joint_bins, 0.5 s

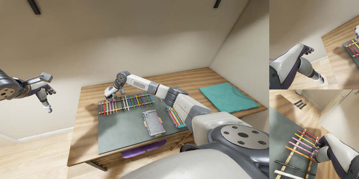R joints 54 27 -58 76 79 -65 -41, 597 -70 858, -1 0 -100, 25 97 0, 1, tips 15 35 124, 16 58 125, 6 44 74, -9 40 65, -21 39 60. L joints 89 54 -80 118 61 -82 64, 546 202 1068, 0 0 -100, -100 0 0, 96, tips 15 12 123, 21 -106 124, 4 -106 125, -13 -107 122, -28 -104 102. Torso joints 717. Base. Camera 124 -33 1430, 64 -30 -71, -42 -91 0

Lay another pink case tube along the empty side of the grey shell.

127 126 127 124 128 130 125 1 128 128 128 128 128 128 128 128 128 128 128 128 128 128 128 128 128 128 128 128 129 127 255 128 128 128 128 128 128 128 128 128 128 128 128 128 128 128 128 128 128 128
